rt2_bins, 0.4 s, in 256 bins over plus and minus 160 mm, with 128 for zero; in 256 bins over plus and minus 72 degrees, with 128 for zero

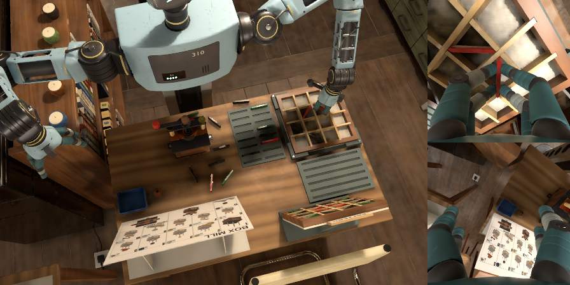R 285 -393 353, 0 0 -100, -50 87 0, 112, tips 19 -66 131, 19 66 131, -19 66 131, -19 -66 131. L 189 485 37, 0 -2 -100, -72 69 -1, 0, tips 19 8 129, 19 -8 130, -19 -9 130, -19 7 130. Base. Camera 686 -37 1232, -35 6 -93, 23 97 -2

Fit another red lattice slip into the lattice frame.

0 128 128 128 128 128 128 0 128 128 128 128 128 128 128 128 128 128 128 128 128 128 128 128 128 128 254 128 128 128 128 128 128 128 128 128 128 128 128 128 128 128
